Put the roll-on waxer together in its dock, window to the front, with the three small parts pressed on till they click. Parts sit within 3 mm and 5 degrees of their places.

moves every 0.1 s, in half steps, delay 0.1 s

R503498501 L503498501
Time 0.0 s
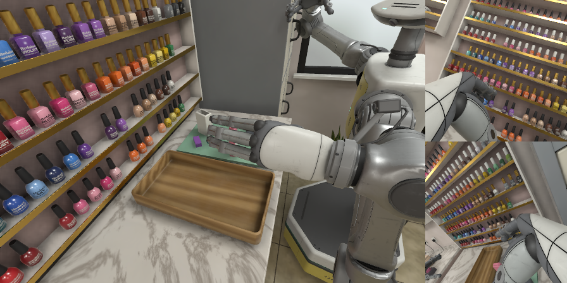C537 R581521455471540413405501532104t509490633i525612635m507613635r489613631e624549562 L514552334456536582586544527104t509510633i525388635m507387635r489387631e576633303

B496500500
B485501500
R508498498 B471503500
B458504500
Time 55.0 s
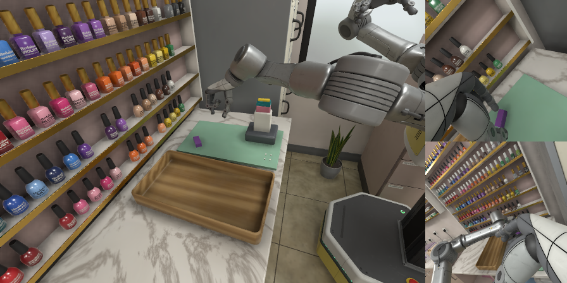C537 R625522429471540413405501532104t509490633i525612635m507613635r489613631e668549536 L497597429491599490591504459020t514475634i516424636m507453580r489457571e564540342

L446526499494436501500
L444528498494438501500
L438530496492440502500e495534614
L440532495490446503500
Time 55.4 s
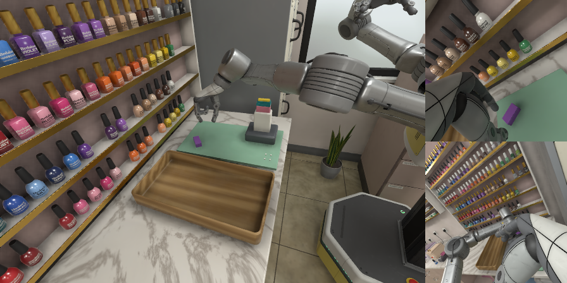C537 R625522429471540413405501532104t509490633i525612635m507613635r489613631e668549536 L485603428499599484600501502020t514475634i516424636m507453580r489457571e561545362

L447530496491454504500
L464528495495466503500
L482520495497480504500
L496510495497492504500
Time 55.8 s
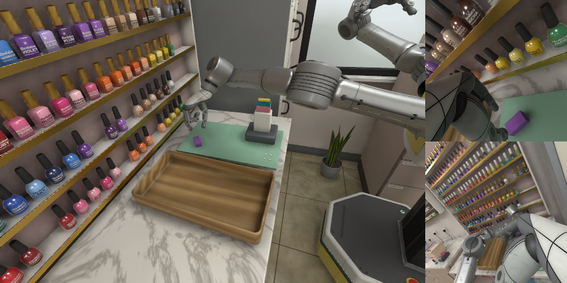C537 R625522430471540413405501532104t509490633i525612635m507613635r489613631e668549536 L477609428503598480596502526020t514475634i516424636m507453580r489457571e562552376

L500502496
hold
hold
L500510500
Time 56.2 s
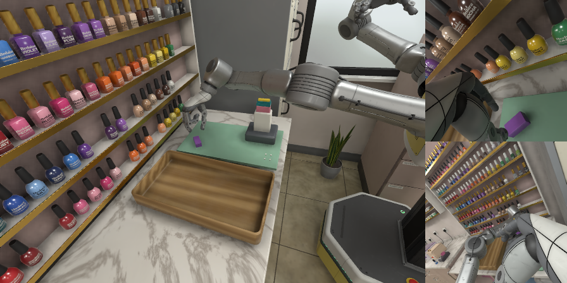C537 R625522429471540413405501532104t509490633i525612635m507613635r489613631e668549536 L476610427502598479596504528020t514475634i516424636m507453580r489457571e562554378

L501524502500498500500
L500536500
L499540498
L500538496501500502500
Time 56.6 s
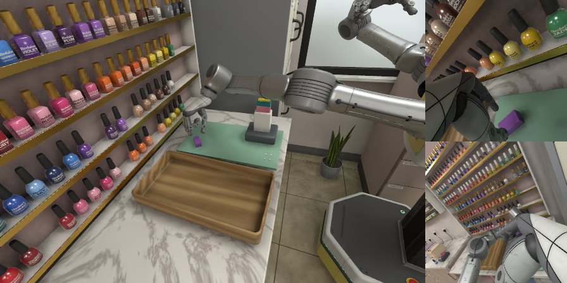C537 R625522429471540413405501532104t509490633i525612635m507613635r489613631e668549536 L476617428502598479596504529020t514475634i516424636m507453580r489457571e561558379

L502534495t500497500i500503500
L502524495t501493500i500506500e499514507
L503514496i500506500
L503504496t501495500i501506500
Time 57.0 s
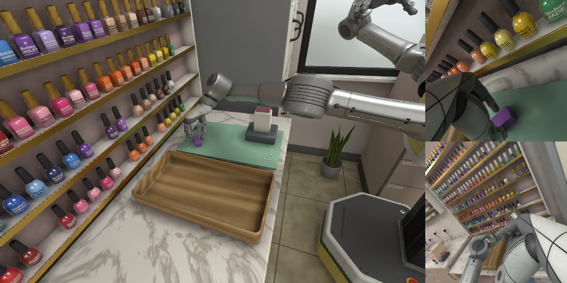C537 R625522429471540413405501532104t509490633i525612635m507613635r489613631e668549536 L476622427502598479596504529013t515470634i516428636m507453580r489457571e560560379

L503500496t501496500i501506500
Lt500493498i501508498
L502500499t502478493i503522492m500500497r500500497
Lt504466485i506534484
Lt504462483i507536482m500500496r500500497
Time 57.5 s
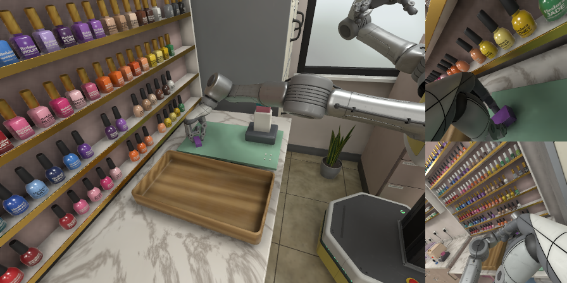C537 R625522429471540413405501532104t509490633i525612635m507613635r489613631e668549536 L476623427502598479596504529008t516467634i516432635m507453578r489457570e560561379

L504496498t505462482i508537481m500500497r500500497
L508486498t505462482m500500497r500500497
L515470499500504500500t504463482m500500497r500500497
L538446500500522500500t505463483m500500497r500499497
